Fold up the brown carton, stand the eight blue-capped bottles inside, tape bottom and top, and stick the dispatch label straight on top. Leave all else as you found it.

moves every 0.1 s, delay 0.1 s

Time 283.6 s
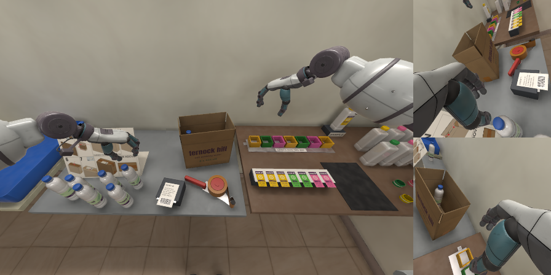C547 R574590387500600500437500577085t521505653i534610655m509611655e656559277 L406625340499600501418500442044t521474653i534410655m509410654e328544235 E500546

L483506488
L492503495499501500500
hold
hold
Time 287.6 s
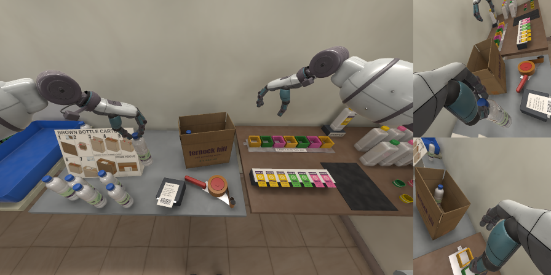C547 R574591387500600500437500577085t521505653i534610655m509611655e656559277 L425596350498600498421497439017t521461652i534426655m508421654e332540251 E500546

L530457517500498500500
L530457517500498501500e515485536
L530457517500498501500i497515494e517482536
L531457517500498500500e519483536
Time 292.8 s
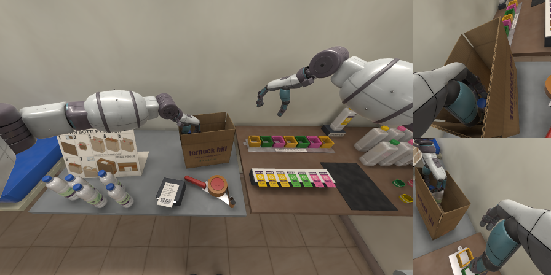C547 R574591387500600500437500577085t521505653i534610655m509611655e656559277 L477637381492599492427489432023t521465653i534424654m509419655e368555308 E500546

Lt501507500i500493500m500496500
Lt501504500
Lm500501500
hold
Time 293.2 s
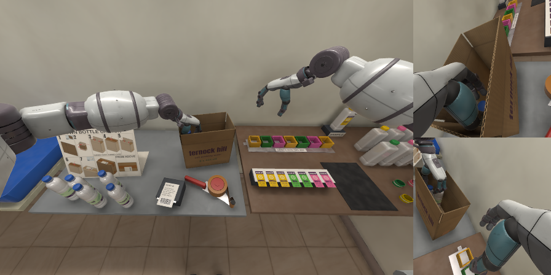C547 R574591387500600500437500577085t521505653i534610655m509611655e656559277 L477637381492599492427489432041t522474653i534414654m509412655e368555308 E500546

L500499500t500499500
L500496500t500498500
L500491500t500497501
L500483500t499497501
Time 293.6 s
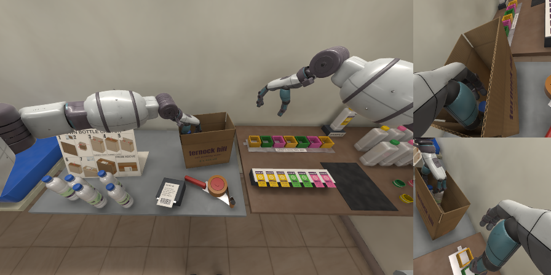C547 R574591387500600500437500577085t521505653i534610655m509611655e656559277 L477636381492599492427489432040t522474653i534414654m509413655e368555308 E500546

L501476500t499497500
L501466501
L501458501e498479500
L501451501e498475500
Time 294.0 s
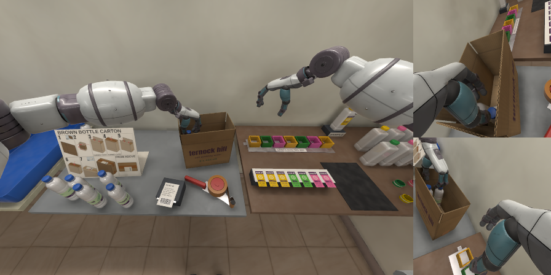C547 R574591387500600500437500577085t521505653i534610655m509611655e656559277 L477624381492599492427489432037t521471653i534414654m509413655e367551308 E500546

L500448500e497476499
L494457495e493481495
L487468490500500500500t500502500i500498500m500498500
L477483481500501499500t500503500i500496500m500496500
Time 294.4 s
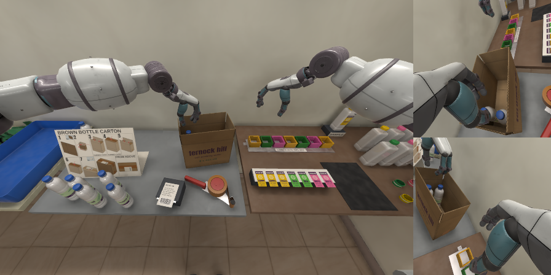C547 R574591387500600500437500577085t521505653i534610655m509611655e656559277 L475605380492599493427489432037t521471653i534414654m509413655e365542307 E500546

L468497473500502499500t500503500
L462509468501502499500
L460512466501502499500e465504456
L459514465500502499500e466503453
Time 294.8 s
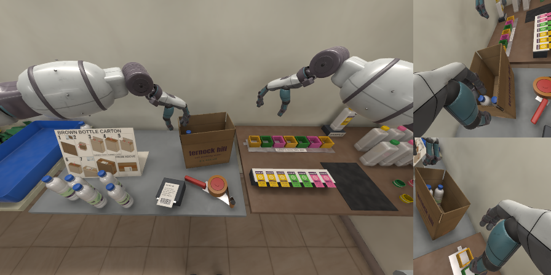C547 R574591387500600500437500577085t521505653i534610655m509611655e656559277 L462604369493600495425492434044t521474653i534410654m509410655e353542294 E500546

L459514465500502499500e469503451
L459515465500502499500
L459513466500502499500
L459514465500502499500
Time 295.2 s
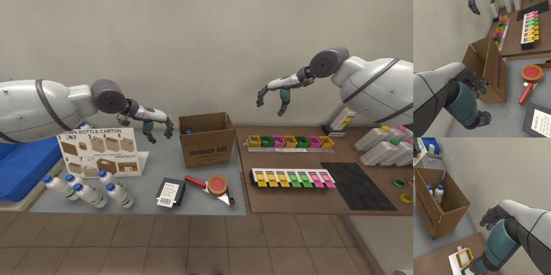C547 R574591388500600501437500577085t521505653i534610655m509611655e656559277 L444610354495600496423494436044t521474653i534410654m509409655e339543272 E500546

L459514465500502499500
L459513466500502499500
L460514466500503499500
L460514465500503499500
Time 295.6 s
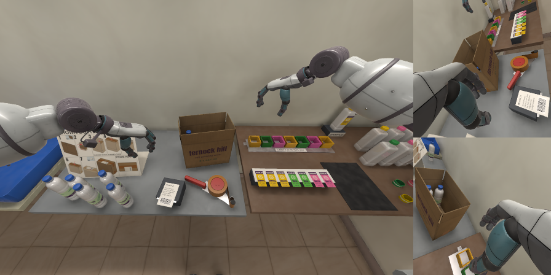C547 R574591388500600500437500577085t521505653i534610655m509611655e656559277 L427616338496600498421496439044t521474653i534410654m509409655e331544248 E500546

L459514465500502499500
L459514466500502499500
L459514466500502499500
L462513468500502499500e500495449
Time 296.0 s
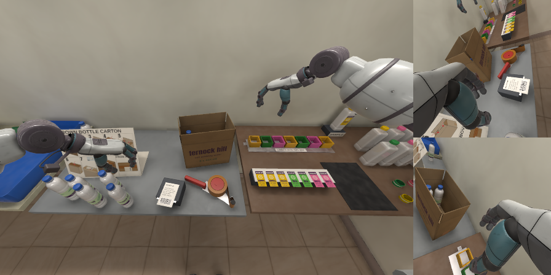C547 R574591388500600500437500577085t521505653i534610655m509611655e656559277 L409622323498600499419498441044t521474653i534410654m509409655e327542223 E500546

L467511472500501499500
L476508480500501499500
L484505487
L492503494
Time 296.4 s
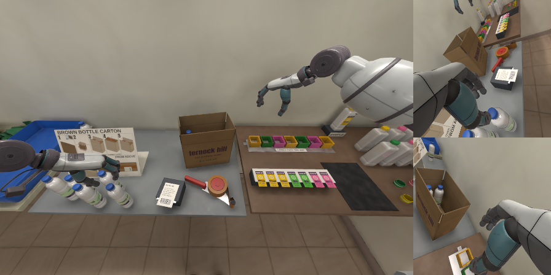C546 R574590387500600501437500577085t521505653i534610655m509611655e656559277 L397626312500600500418500443044t521474653i534410654m509409655e328539204 E500546

hold
hold
hold
L500505500
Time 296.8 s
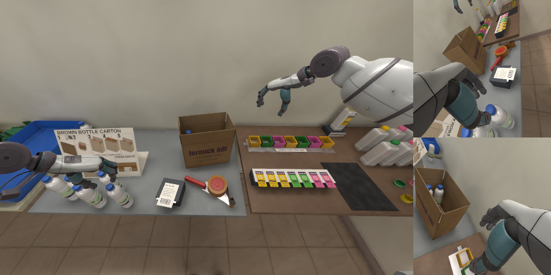C547 R574590387500600500437500577085t521505653i534610655m509611655e656558277 L396626311500600499418500443044t521474653i534410654m509409655e328538201 E500546

L499510499
L499516499
L499520499t500497500i500501500m500502500
L499519500t500494500i500505500m500505500
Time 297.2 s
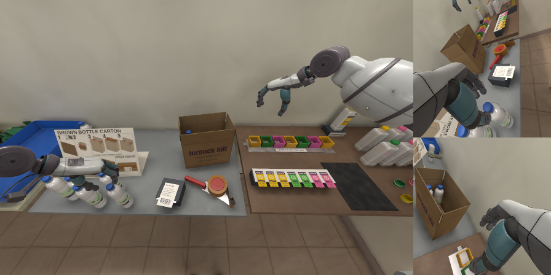C547 R574590387500600500437500577085t521505653i534610655m509611655e656558277 L395631311500600499418499443044t521474653i534410654m509409655e328539203 E500546

L500516500t500494500
L500511500t500495500i500505500m500505500
L500505500t500496500i500505500m500505500
L500501500t500496500i500505500m500505500
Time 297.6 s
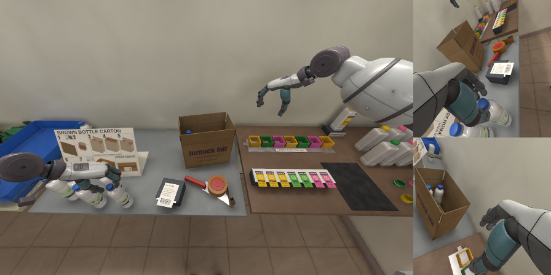C547 R574590387500600500437500577085t521505653i534610655m509611655e656558277 L395637310500600499418499443031t521467653i534416654m509416655e328539205 E500546

Lt500496500i500505500m500505500
Lt500495500i500505500m500505500
Lt500495500i500505500m501500500
Lt500500499i500505500
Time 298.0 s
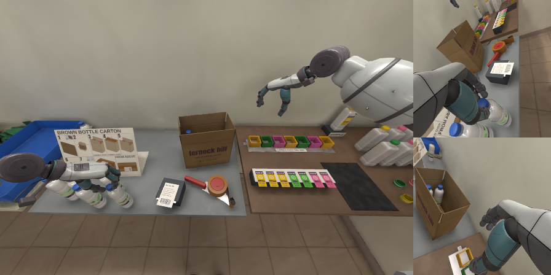C547 R574590387500600500437500577085t521505653i534610655m509611655e656558277 L395637311500600499418499443022t521463654i534422655m509420655e327539206 E500546

Lt500494498i499502499m500504498
Lt501483495i498507497m499511496
Lt502477493i498509497m499513496
hold
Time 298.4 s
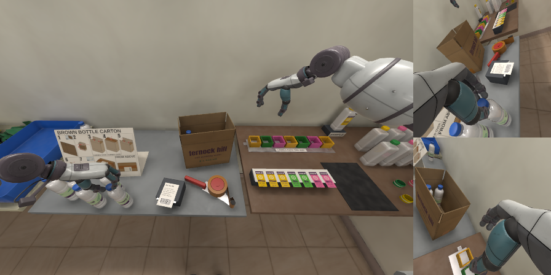C547 R574590387500600500437500577085t521505653i534610655m509611655e656558277 L395638310500600499418499443019t521462653i534424654m509421654e328539205 E500546

hold
hold
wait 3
L499500499
hold
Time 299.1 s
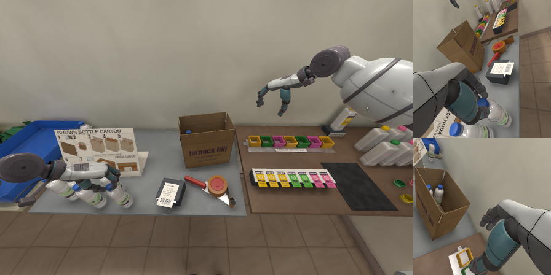C547 R574590387500600500437500577085t521505653i534610655m509611655e656558277 L395638311500600499418500443018t521461653i534424654m509421655e328539205 E500546

hold
hold
L501498500
L501494501
L503487502t502478493i498510497m499512495
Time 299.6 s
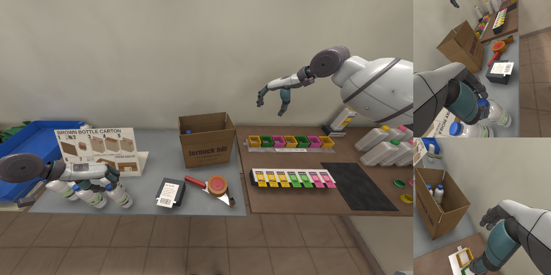C547 R574590387500600500437500577085t521505653i534610655m509611655e656558277 L395637310500600499418499443019t521461653i534424654m509421655e328539205 E500546

L505478504501500500500t502475492i498511496m499513494
L511469507t503472490i498513495m499515493
L517463511t503471489i498514495
L524461516500499500500
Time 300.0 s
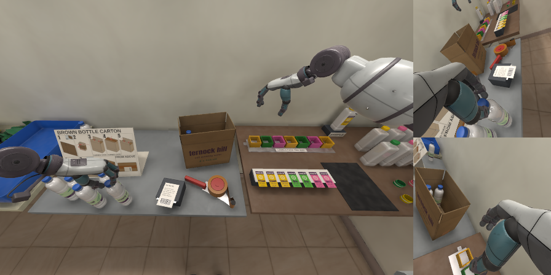C547 R574590387500600500437500577085t521505653i534610655m509611655e656558277 L397629312500600500418500443018t522461653i534424654m508421655e328538204 E500546

L528460520
L530459521500499499500
L529459521501499499500
L529459520501499499500
